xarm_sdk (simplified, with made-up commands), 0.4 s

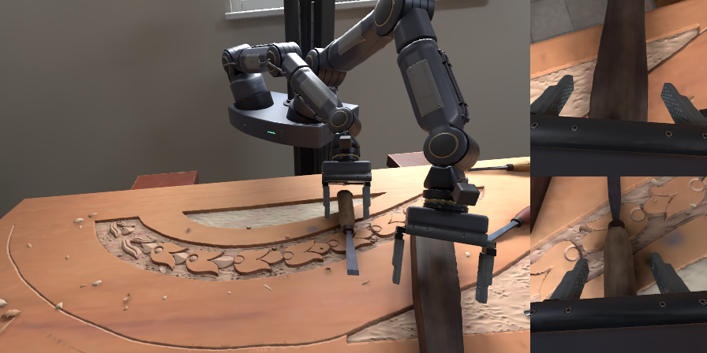R 383 483 818, 57 40 -71, 58 -82 0, 76. L 483 705 836, 56 23 -80, 37 -93 0, 110. Camera 894 757 1252, -60 -63 -50, -69 72 -8
right.set_servo_cartesian([383.5, 483.2, 817.9, 179.9, -44.6, 35.3])
right.set_gripper_position(587)
left.set_servo_cartesian([482.9, 705.0, 835.9, -179.7, -37.0, 21.8])
left.set_gripper_position(850)

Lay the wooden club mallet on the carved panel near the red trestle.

right.set_servo_cartesian([383.1, 483.4, 818.3, 180.3, -45.0, 35.2])
right.set_gripper_position(60)
left.set_servo_cartesian([487.2, 706.3, 824.8, -179.6, -37.0, 21.8])
